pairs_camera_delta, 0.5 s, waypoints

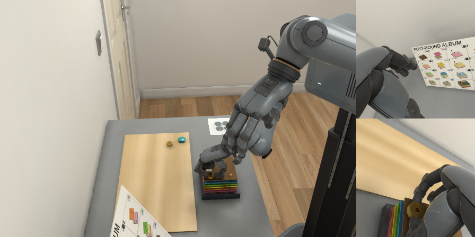R 112 201 1307, 3 83 56, -95 -15 28, 9, tips 16 28 108, 25 61 109, 6 45 63, -13 42 57. L 153 33 800, 3 82 58, 79 -37 49, 96, tips 17 13 122, 29 -106 123, 6 -107 125, -18 -107 121. Base. Camera 1858, -3 -82 -58

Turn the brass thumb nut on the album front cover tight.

R: position x=+1 y=-1 z=-2 rotation rx=+0.7 ry=+4.9 rz=+3.4 grip=-9 thumb thumb_x=+3 thumb_y=+7 thumb_z=-3 index index_x=+0 index_y=-7 index_z=-3 middle middle_x=+0 middle_y=+0 middle_z=+0 ring ring_x=+0 ring_y=+0 ring_z=+0 | L: position x=-1 y=+0 z=+0 | base forward=+0 left=+0 turn_left=+0.0
